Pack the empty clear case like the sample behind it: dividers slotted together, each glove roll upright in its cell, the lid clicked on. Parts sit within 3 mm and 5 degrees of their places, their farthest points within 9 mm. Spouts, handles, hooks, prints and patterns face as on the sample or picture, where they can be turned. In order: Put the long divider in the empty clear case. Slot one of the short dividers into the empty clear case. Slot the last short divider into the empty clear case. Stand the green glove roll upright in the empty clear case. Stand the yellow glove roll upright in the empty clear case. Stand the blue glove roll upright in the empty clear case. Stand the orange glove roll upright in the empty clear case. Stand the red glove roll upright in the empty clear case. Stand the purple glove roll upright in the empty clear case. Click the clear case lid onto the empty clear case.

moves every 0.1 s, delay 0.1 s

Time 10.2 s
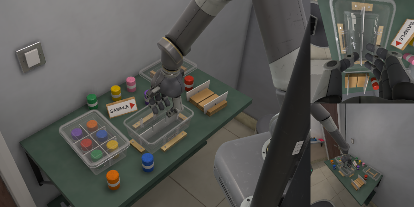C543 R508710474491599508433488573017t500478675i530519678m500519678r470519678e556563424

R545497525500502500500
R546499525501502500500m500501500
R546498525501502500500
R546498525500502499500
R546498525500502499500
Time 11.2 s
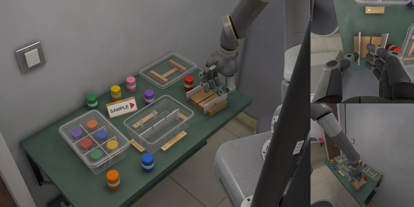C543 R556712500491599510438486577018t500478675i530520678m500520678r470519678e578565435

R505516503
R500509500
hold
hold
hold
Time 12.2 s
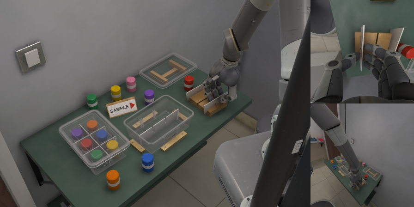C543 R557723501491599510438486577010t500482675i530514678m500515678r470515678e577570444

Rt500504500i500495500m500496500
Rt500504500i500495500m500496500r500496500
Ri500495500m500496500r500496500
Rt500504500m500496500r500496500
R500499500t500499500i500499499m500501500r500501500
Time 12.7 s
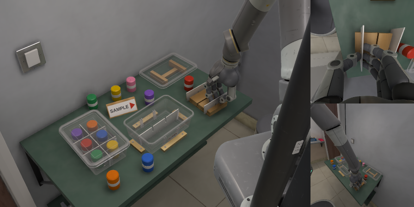C543 R557723501491599511438486578001t500486676i530509679m500510678r470510678e577570444

R500493500t500508497i500496498m500497499r500497499
R500485500t500516492i500491495m500493496r500493496
R499474499500501500500t500522489i500488495m500489495r500489495
R496466497500503500500t500520490i500488495
R485466491499512499500r500489496
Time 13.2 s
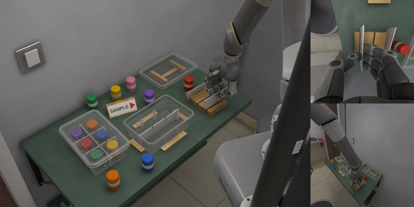C543 R557712500491599511440486579000t500488675i530508678m500509677r470510677e577565435

R473471484498522499500
R465481480498528499500
R463490479498530499500
R463494479498531500500
R462495479499531500500
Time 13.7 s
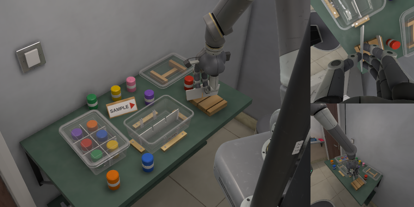C543 R539702490498599510487489599000t500488675i530508678m500509677r470509678e565560421

R462494478499531499500
R462494478500532499500
R461495478501533499500
R460497477501533499500
R460500477502533499500
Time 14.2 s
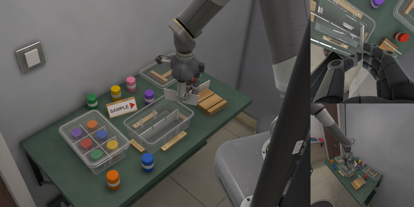C543 R517699477506599510547488588000t500488675i530508678m500509677r470509678e552560413

R467511481502527500500
R477524487501519500500
R489526493500511500500
R496520499
R500510500
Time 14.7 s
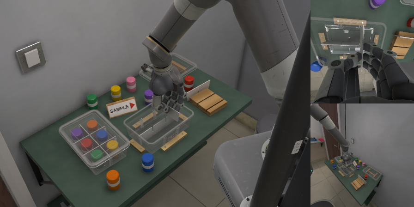C543 R506709471511599509572486568000t500488675i530508678m500509677r470509678e539566414

hold
hold
hold
R501504499501501500500
R501509499501502500500
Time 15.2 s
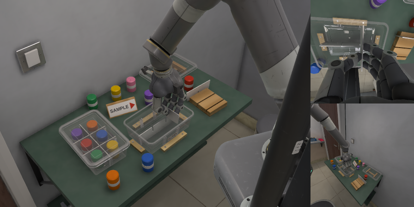C543 R507711471510599509572486568000t500488675i530508678m500509677r470509678e538567414

R500514500
R500517500500501500500
R500520500
R500523500
R500522500
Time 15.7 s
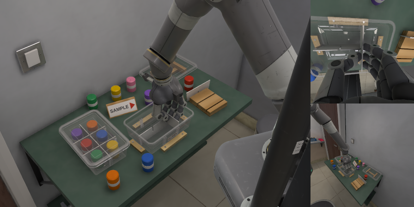C543 R506720471510599510573486567000t500488675i530508678m500509677r470509678e532571418

R500518500
R501510500
R501504499
hold
hold
hold
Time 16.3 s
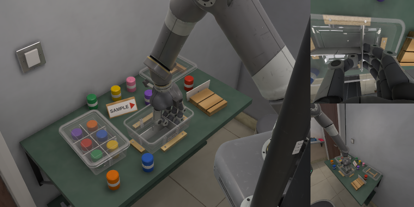C543 R506724471511599510573486567000t500488675i530508678m500509677r470509678e530574419

R500501500t500513494i500492497m500494498r500493497
R500499500t500503499i500498500m500498500r500498500
Rt500499500i500501500m500501500r500501500
R500499500t500498500i500502500m500502500r500502500
R500494500t500497499i500503499m500504499r500504499
R501486500t500495500i500507500m500506500r500506500
R501473501500499500500t500492500i500509500m500507500r500508500
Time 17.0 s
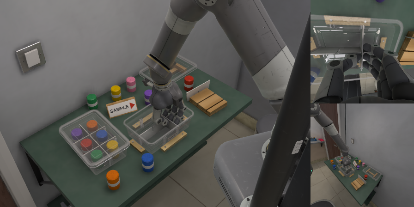C543 R506721471510599510573486567005t500484675i530512678m500513677r470513677e532572418

R503465503500497500500t500494501m500506501
R509467512499490500500
R516476521498482500500
R522490531498474501500
R526501537498468501500m500501500
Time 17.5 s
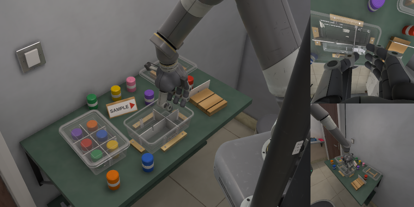C543 R513707480507599510552488584016t500479676i530519678m500518678r470520678e545565418

R528506539498466501500
R528508540499466501500
R529508539500466501500
R529507539501465501500
R529507539501465501500
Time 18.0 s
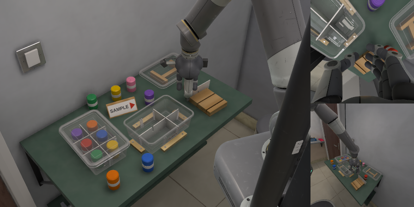C543 R528711502499599510490490599017t500479676i530519678m500519678r470520678e558568436

R528507539501466501500
R526507536502469501500
R523507531503473500500
R515507520502482500500
R507506510501491501500
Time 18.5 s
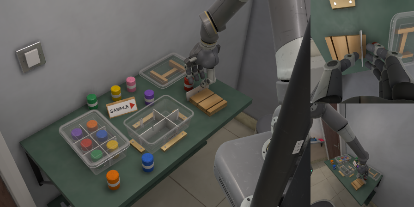C543 R541715519492599510441487580017t500479676i530519678m500519678r470520678e573575449

R503504504501496500500
hold
hold
R499511499t500504500i500496500m500496500r500496500
R499521499t500505500i500495500m500495500
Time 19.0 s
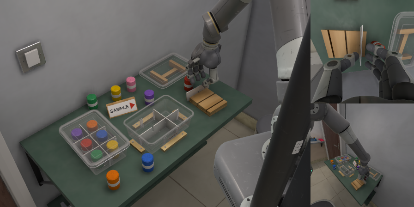C543 R542718520492599511438486577016t500479676i530519678m500519678r470519678e574577451

R500517500i500495500r500496500
R500507500t500505500i500495500m500495500r500496500
R500502499t500505500i500495500m500495500r500496500
Ri500495500m500495500r500496500
Rt500505500i500495500m500495500r500495500
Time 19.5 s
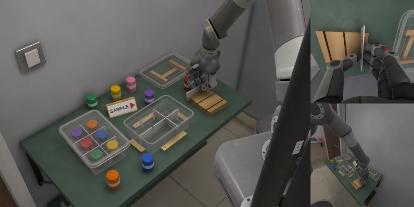C543 R542723520492599511438486577002t500486676i530511678m500511678r470513678e573579454

Rt500499500i500495500m500495500r500495500
Rt500499500i500499500m500500499r500495500
R500499500t500505498i500497499m500498499r500499499
R500493500t500515494i500494497m500495498r500496498
R500484500t500523489i500490495m500489496r500493496
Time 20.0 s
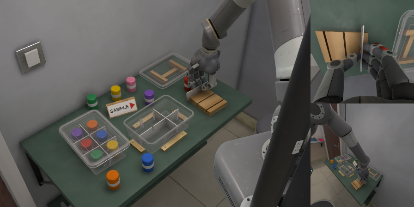C543 R541722520492599511438486577000t500487676i530509678m500509678r470510678e573579453

R499472498500498500500t500523488i500488494m500488494r500490495
R495463495500495500500t500522489m500487495r500489495
R486465485499487499500
R476473474499478498500
R468484467499471498500
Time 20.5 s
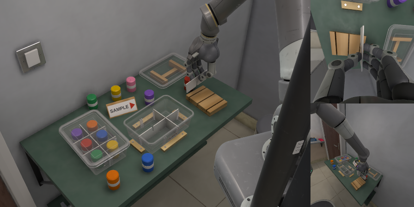C543 R536705514491599509424487564000t500488675i530508678m500509678r470510678e575570442

R463492463498468498500
R463495461498467498500
R463495462499466499500
R463495461499466500500
R463494461498467500500
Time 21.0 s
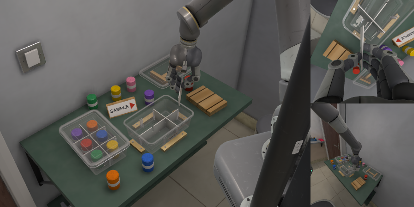C543 R515701492491600501401490505000t500488675i530508678m500509678r470510678e572567437

R463494461498467501500
R463495462498467502500
R464497462499467502500
R465501464499468502500
R472514471499475502500
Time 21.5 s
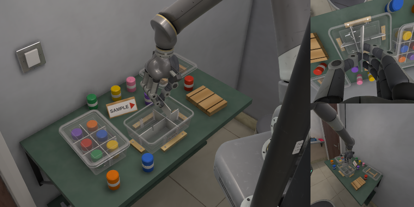C543 R495699470491599493418488444000t500488675i530508678m500509678r470510678e567568438

R480525480499483502500
R490526490499491501500
R498519497500497501500
R501509499
R501502500
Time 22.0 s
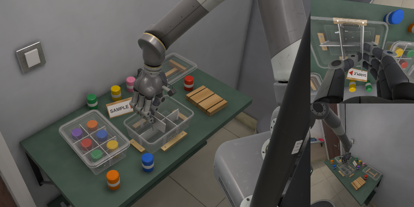C543 R489710465490599491429487431000t500488675i530508678m500509678r470510678e562573444

Ri500489495m500487493
hold
R500500500
R500504500500502500500
R501509500499503500500
R501514500
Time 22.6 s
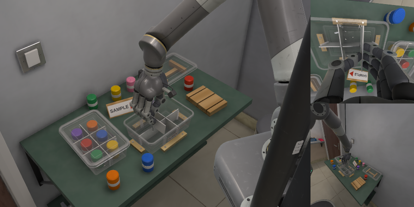C543 R489712465490599490427486433000t500489675i530508678m500509677r470510678e562574445

R501517500
R500519500
R500521500
R500521500
R500517500
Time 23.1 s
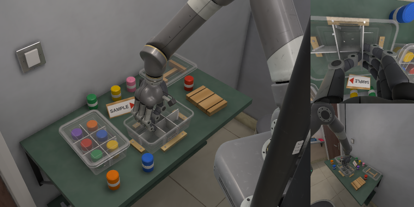C543 R489723465490599490426486434000t500489675i530508678m500509677r470510678e558580450

R500510500
hold
hold
R500500500t500516493i500492497m500490496r500492497
R500499500t500505498i500497499m500496499r500497499
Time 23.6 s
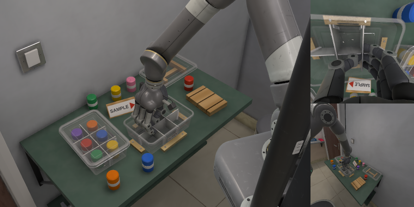C543 R489724465490599490427486434000t500489675i530508678m500509677r470510678e557581451

R500499500t500499500i500501500m500501500r500501500
R500498500t500498500i500502500m500502500r500502500
R500493500t500497500i500503500m500503500r500503500
R500485500t500496499i500504499m500504499r500504499
R499471501t500492500i500509500m500508500r500508500
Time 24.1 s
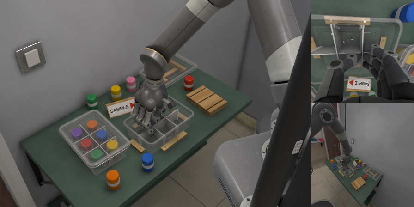C543 R489721465490599490426486434004t500485676i530512678m500512678r470513678e558579449

R495461503501500500500t500493500r500506500
R485463510502499500500
R474471516503498501500t500498500
R467483521503498502500
R468493521503499502500
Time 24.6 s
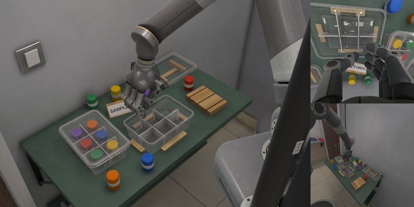C543 R479704472488599494428487432017t500478676i530519678m500519678r470519678e559575445

R478501514503499501500
R488504507
R495503502
Rr500501500
hold
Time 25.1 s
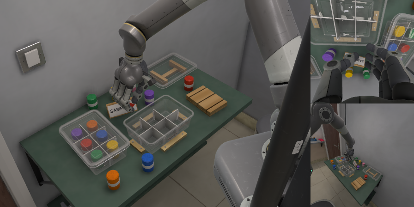C543 R472705476487599497429489431017t500478676i530519678m500519678r470519678e554578447

hold
Rt500496502i500506502m500504502r500506502
Rt500479507i500532506m500521506r500524506
Rt500459507i500568500m500546506r500570500
Rt500442501i500590481m500555500r500582488
Rt500448495i500575472m500551494r500569480
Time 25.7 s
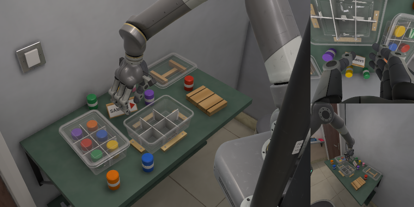C543 R472705476487599497429489431072t500454683i530565684m500549685r470563685e554578447

Rt500466494m500532493
Rt500482495r500517489
Rt500489496r500513490
Rt500494498r500510492
R497500503501500500500t500505498m500492500r500508494
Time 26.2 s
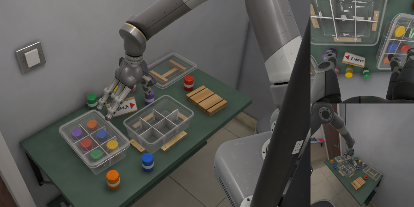C543 R472705476487599497429489431152t500410677i530624657m500590678r470619661e554578447

R491501506501500501500t500511499m500488500
R480502512502499501500m500489500r500501499
R469504520504498502500t500509499m500489499
R460505524505498502500t500508500m500489500
R457505526506498502500t500508500m500489500
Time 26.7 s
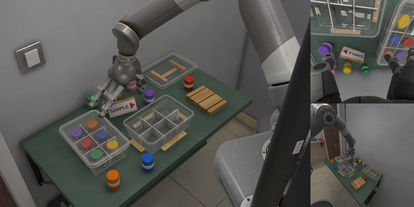C543 R461706483485599501430490429130t500421676i530624657m500574678r470624657e546585450

R456505528507498503500t500507500m500488500
R455504528507498503500t500506500m500488500
R457506527506498503500t500507500m500488500
R460510525505498503500t500508500m500488500
R470513520505499502500t500509500m500488500
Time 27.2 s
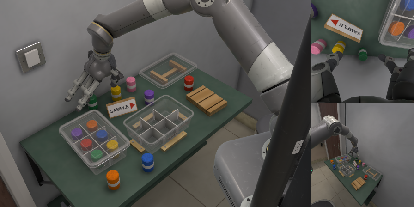C543 R437710498481598510434495425102t500431676i530624657m500557678r470625657e529602453

R483514512t500509500m500488500
R493510505t500509500m500488500
R499504502t500509500m500490500
Rt500510500m500495500
Rt500510500m500497500
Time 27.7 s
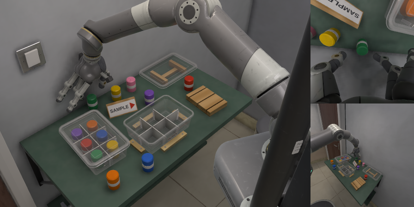C543 R430715503480597513434497425073t500443676i530624657m500540678r470625657e525608453

R500500500t500511500m500498500
Rt500511500
Rt500501499m500496499
Rt500507498i500496503m500487497r500496504
R501502500t500505500i500501500m500496500r500501500
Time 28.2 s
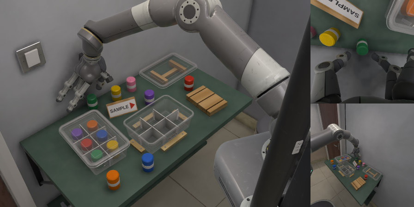C543 R430715503480597514434497425058t500455676i530624657m500536678r470625657e525608453

R501509499t500505500m500497501
R501515499t500504500m500498501r500501499
R500513499t500505500
R500506500500500501500m500495500
Rt500505500m500496500
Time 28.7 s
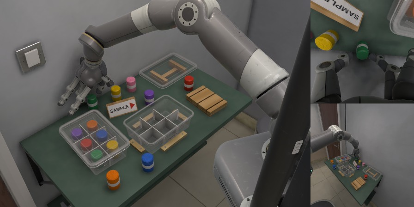C543 R430720502480597513434497425044t500461676i530625657m500529678r470623659e525610454

Rt500505500m500496500
R500500500t500505500m500496500
Rt500505500m500496500
Rt500501500i500498502m500497499r500501499
R500499500i500495504m500496499r500499501
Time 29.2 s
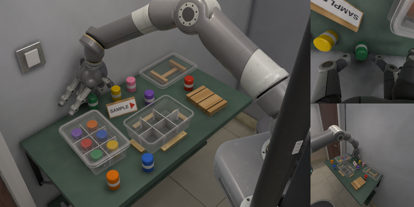C543 R430720502479597513434496425036t500467676i530625657m500526678r470623659e525610454

R501493499i500495505r500498502
R504484496i500496504m500497499r500498502
R510472491500499500500i500495504
R517465486500496499500i500498502r500498501
R525467480500492499500
